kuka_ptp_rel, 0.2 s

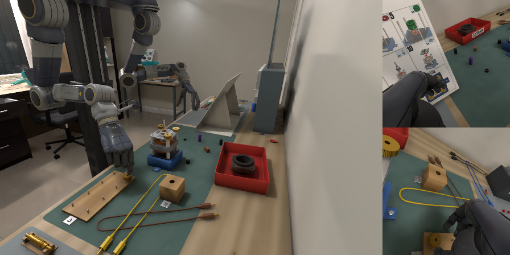R joints -18 -14 11 108 -13 -61 27, 399 -210 854, 0 0 -100, 96 -27 0, 20, tips 15 22 124, 15 71 126, 7 43 74, -9 40 66, -21 39 60. L joints 10 -26 48 113 63 -87 -43, 241 306 903, 1 -42 -91, -100 -2 -1, 95, tips 15 8 124, 21 -101 126, 4 -102 125, -13 -102 121, -28 -100 105. Torso joints 685. Base. Camera 855 -502 1202, -53 75 -39, 81 59 2

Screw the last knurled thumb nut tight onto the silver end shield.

R: PTP_REL {A1 0.17, A2 -0.63, A3 -0.21, A4 -3.52, A5 -0.58, A6 4.14, A7 1.15}
R: GRIP(20.1)
L: PTP_REL {A1 0.03, A2 -0.05, A3 -0.01, A4 0.03, A5 0.04, A6 0.01, A7 -0.02}
